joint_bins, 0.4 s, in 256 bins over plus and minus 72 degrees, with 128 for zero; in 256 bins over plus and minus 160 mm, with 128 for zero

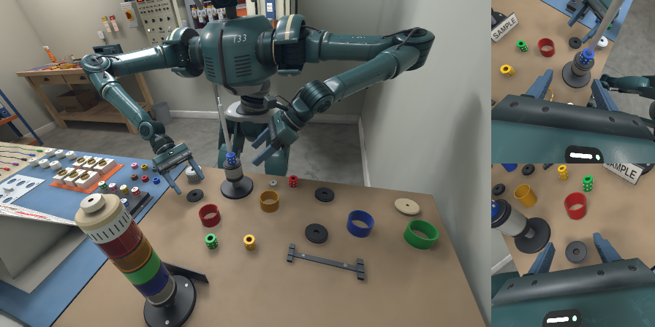R joints 96 35 -126 108 -132 11 42, 467 -15 62, 31 68 -66, 90 -43 -2, 74. L joints 78 82 -89 128 -73 39 -36, 385 188 151, 27 -69 -67, -93 -37 0, 74. Torso joints 374. Base. Camera 857 391 500, -71 -37 -60, -37 92 -13

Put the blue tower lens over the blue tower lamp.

128 128 128 128 128 128 128 172 120 140 128 111 149 127 98 171 128 128 128 128
